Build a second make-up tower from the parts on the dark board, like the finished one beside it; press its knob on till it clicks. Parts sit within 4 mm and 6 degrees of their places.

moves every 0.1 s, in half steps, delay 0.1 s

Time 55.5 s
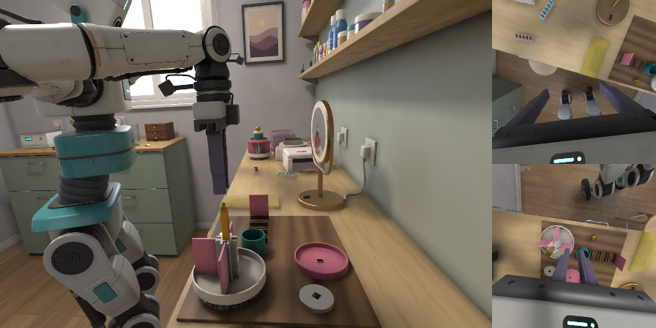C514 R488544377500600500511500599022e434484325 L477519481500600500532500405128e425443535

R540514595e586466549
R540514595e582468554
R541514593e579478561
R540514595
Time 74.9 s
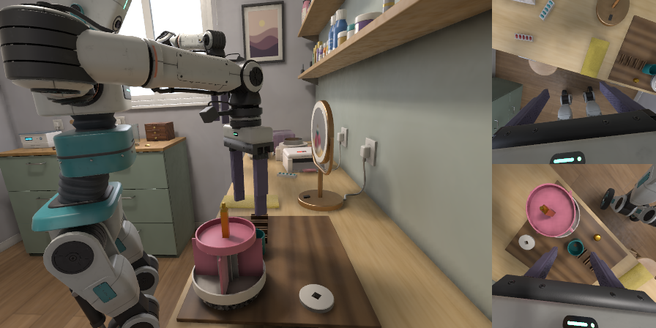C514 R500559380499600499451500587082e445483330 L477519481500600500532500405128e425442535

R501548503
R500524500
hold
hold
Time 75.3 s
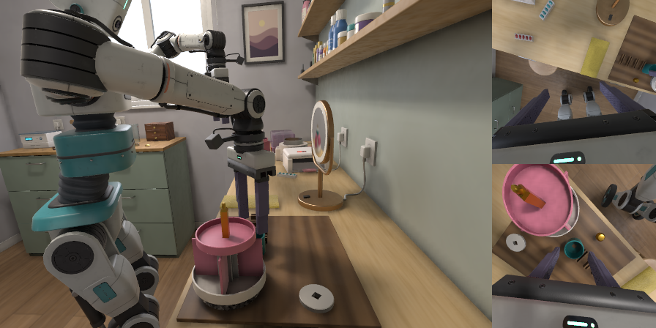C514 R501570382500600500451500587071e447484332 L477519481500600500532500405128e425442535

hold
hold
R498512499502500501500
R498528499
R498542499
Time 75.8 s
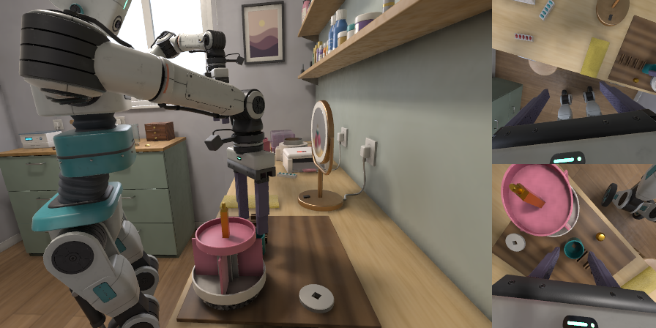C514 R500572382500600500451500587071e447485332 L477519481500600500532500405128e425442535

R500548500
R500540500
R500526500
hold
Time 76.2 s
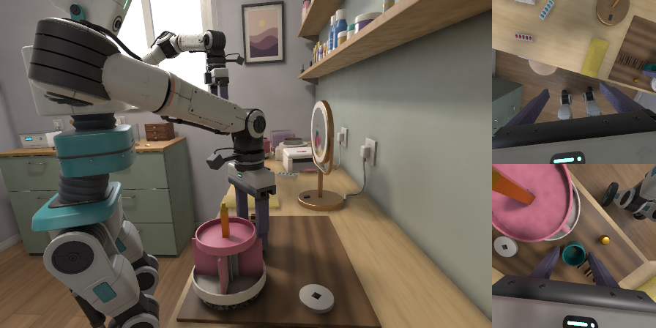C514 R500581382500600500451499587071e449486333 L477519481500600500532500405128e425442535

R500502500
R500500500
R500500500500500500481
hold
hold
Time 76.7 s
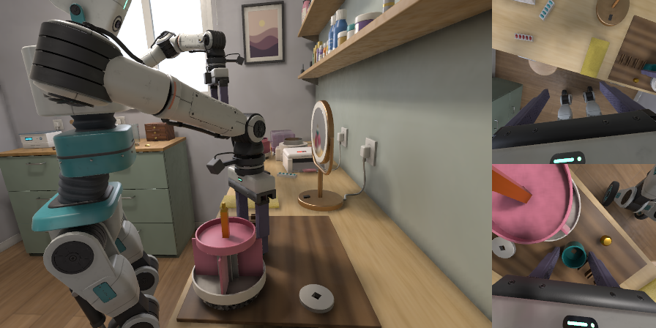C514 R500581381500600500451500587071e449487333 L477519481500600500532500405128e425442535

hold
hold
R500500500500500500496
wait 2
R500486500500500500504
R500468500
